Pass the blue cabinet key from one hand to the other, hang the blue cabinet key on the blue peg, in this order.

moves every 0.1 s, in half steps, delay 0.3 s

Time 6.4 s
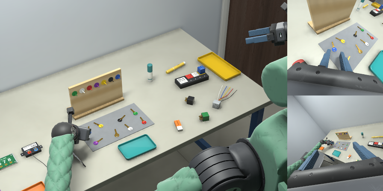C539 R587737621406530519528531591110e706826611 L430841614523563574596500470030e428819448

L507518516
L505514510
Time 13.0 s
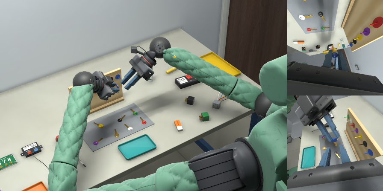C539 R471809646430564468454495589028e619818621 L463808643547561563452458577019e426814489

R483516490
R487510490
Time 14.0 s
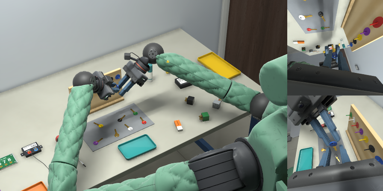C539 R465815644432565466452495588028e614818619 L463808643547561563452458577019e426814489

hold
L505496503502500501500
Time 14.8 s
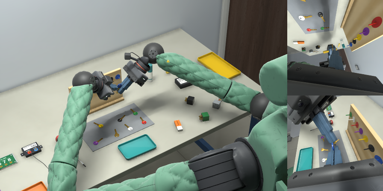C539 R465815644432565466452495588001e615818619 L462808643547561563452457577000e426814489

hold
hold
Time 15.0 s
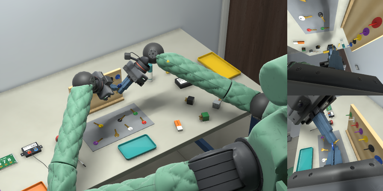C539 R465815644432565466452495588001e615818619 L462808643547561563452457577000e426814489

L494486487
L486474473
L476462455
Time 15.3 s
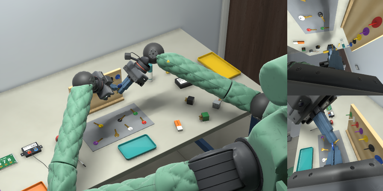C539 R465815644432565466452495588001e615818619 L462808643547561563452457577000e426814489

R504498500 L474460442500500500540
R508504514496504495500 L478464431500500500540
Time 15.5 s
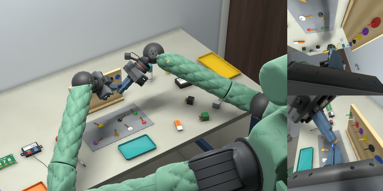C539 R465815644432565466452495588001e615818619 L462808642547561563452458577000e425814488

R513514529492510490500 L486476426500500500540
R516524547489514487500 L489484428500500500519
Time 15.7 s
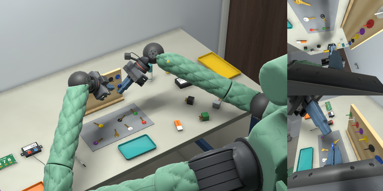C539 R465815644432565466452495588001e615818619 L458804637547561563452457577000e424812485

R521532559485518482500 L492486432
R519532565486518480500 L494488448
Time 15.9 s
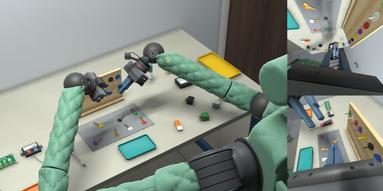C539 R466816646433566466454498589001e615818619 L456800630547561563452457577036e421809478

R513530564488518481500 L497492463
R502520550491512488500 L501494479
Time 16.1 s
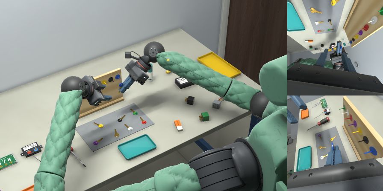C539 R467819651435568467458504591001e615817620 L455799622547561564452457577044e419806470

R495512536493508491500
R494502517498504496500
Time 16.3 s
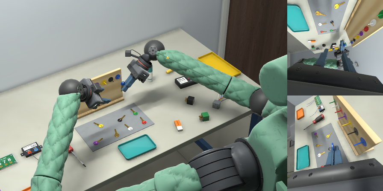C539 R469822657437570467464510593001e614814621 L454798618547561564452457577044e418803464

hold
R503496499
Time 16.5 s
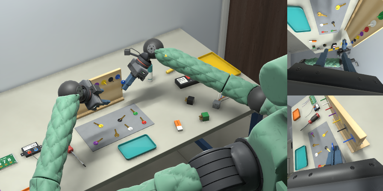C539 R469825662439572468469515594001e612812622 L454798616547561563452457577044e418801461

hold
hold
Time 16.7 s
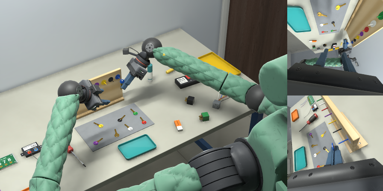C539 R468826665440573467470517594001e610810622 L454798616547561563452457577044e418801461

hold
R497496505
R495496513
R495496513
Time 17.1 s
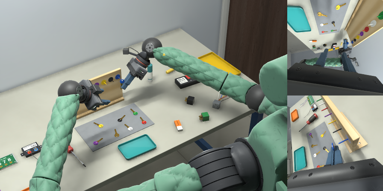C539 R468826665440573468471517594001e610810622 L454798616547561563452458577044e418801461

R496498511
R497498510
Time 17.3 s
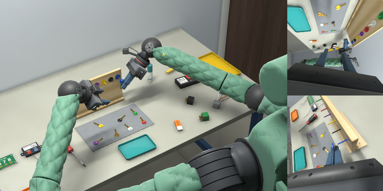C539 R467826665440573468471517594001e610809622 L454798616547561563452458577044e418801461

R495498509
R494498510
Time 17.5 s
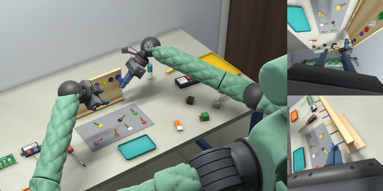C539 R466826667440573468471517594001e608808622 L454798616547561563452458577044e418801461

R494498510
R499498506
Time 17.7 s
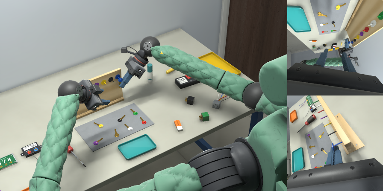C539 R466826668440573468470517594001e607807622 L454798616547561563452458577044e418801461

hold
hold
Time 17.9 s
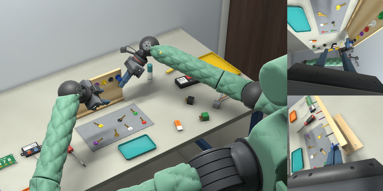C539 R465826670440573468470517594001e606806622 L454798616547561563452458577044e418801461

hold
R503496499500500500510
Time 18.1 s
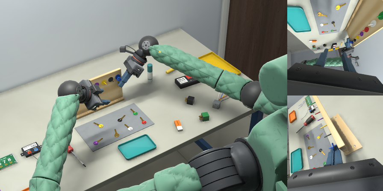C539 R464826670440573468470517594001e605805622 L454798616547561563452458577044e418801461

R501496498500500500507
hold
hold
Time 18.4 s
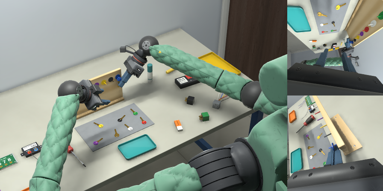C539 R464826670440573468471517594001e605806622 L454798616547561563452458577044e418801461

hold
hold
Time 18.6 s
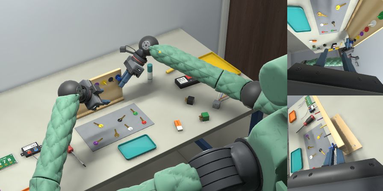C539 R465827670440573468471517594010e605805622 L454798616547561563452458577044e418801461

R507496500
R519494504
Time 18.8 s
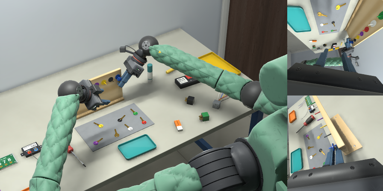C539 R464826670440573468471517594005e605805622 L454798616547561563452458577044e418801461

R533490508e503504499
R539488512
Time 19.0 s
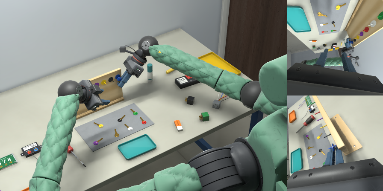C539 R464827670440573468471517594005e605805622 L454798616547561563452458577044e418801461

R543486510
R547480503
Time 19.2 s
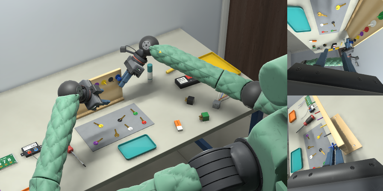C539 R465827670440573468471517594005e606806622 L454798616547561563452458577044e418801461

R551472493500500500534
R549460476
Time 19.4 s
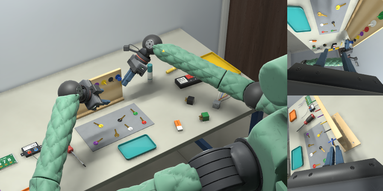C539 R468826672440573468471517594005e609807623 L454798616547561563452458577044e418801461

R545450460
R541450455
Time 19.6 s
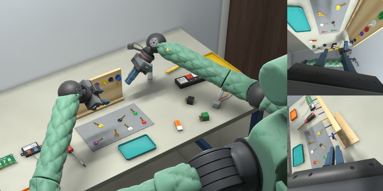C539 R474824673440573468471517594005e613808624 L454798616547561563452458577044e418801461

R535456461
R529466471
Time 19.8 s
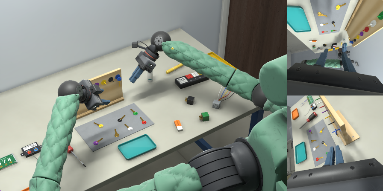C539 R479821671440573468471517594011e618810625 L454798616547561563452458577044e418801461

R522476478
R512486488
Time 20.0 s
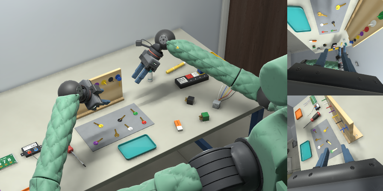C539 R483816666440573468471517594039e623811626 L454798616547561563452457577044e418801461

R504492493
hold
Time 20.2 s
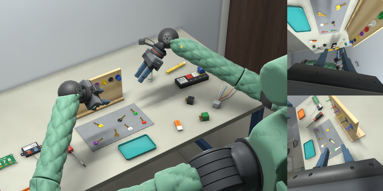C539 R486812663440573468471517594039e627812627 L454798616547561563452457577044e418801461

hold
hold
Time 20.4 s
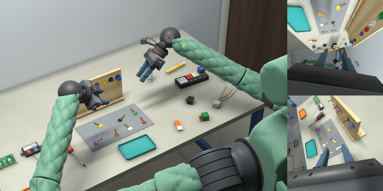C539 R487811662440573468471517594039e628812627 L454798616547561563452458577044e418801461

hold
hold
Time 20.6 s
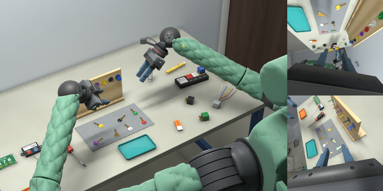C539 R487811662440573468471517594039e628812627 L454798616547561563452458577044e418801461

hold
hold
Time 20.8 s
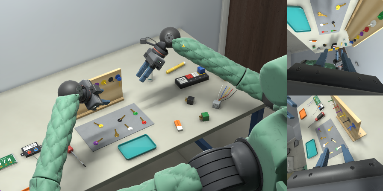C539 R487811662440573468471517594039e628812627 L454798616547561563452458577044e418801461

hold
hold
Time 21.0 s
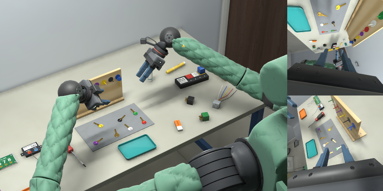C539 R487811662440573468471517594039e628812627 L454798616547561563452458577044e418801461

hold
hold
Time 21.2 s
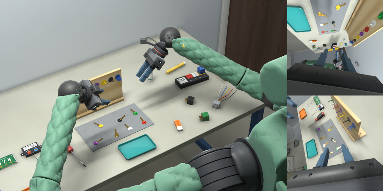C539 R487811662440573468471517594039e628812627 L454798616547561563452458577044e418801461

done
